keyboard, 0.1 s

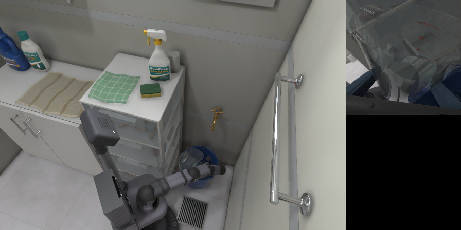R 94 1541 765, -86 41 32, 50 53 69, 121. Camera 1950, 0 77 64, 100 1 0

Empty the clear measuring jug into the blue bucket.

> a7 f3 s3 k2 j2 x10
